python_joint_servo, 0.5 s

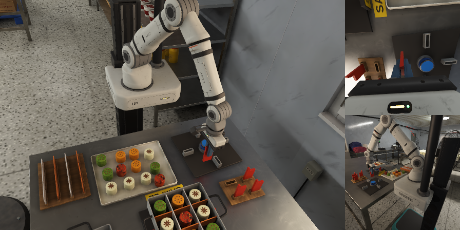R joints -18 37 106 0 36 106, 558 167 106, 1 0 -100, -100 -4 -1, 8. Torso joints 539. Base. Camera 1141 -291 933, -67 32 -67, 36 93 8
arm.servo_j([-0.323, 0.650, 1.855, 0.000, 0.626, 1.857])
arm.gripper.move(0.008)
torso.move(0.539)
base.move(0.000, 0.000, 0.000)

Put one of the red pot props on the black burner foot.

arm.servo_j([-0.290, 0.522, 2.158, -0.002, 0.456, 1.795])
arm.gripper.move(0.000)
